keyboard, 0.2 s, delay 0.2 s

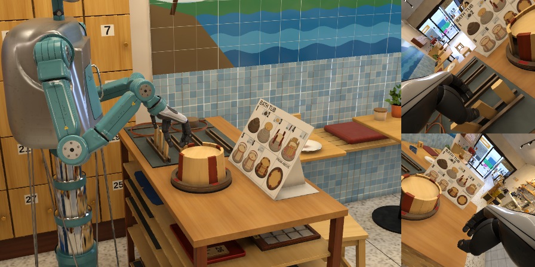R -88 602 1614, 0 100 1, 97 0 24, 19, tips 15 30 125, 21 64 126, 4 64 125. L -182 721 2157, -3 100 -1, -94 -3 -35, 30, tips 15 -25 125, 21 -69 125, 4 -69 125. Base. Camera 864, 0 33 94, 100 1 0

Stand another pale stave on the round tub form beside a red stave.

L> d1 f5 x8 thumb 0 -7 0 index 0 4 0 middle 0 5 0
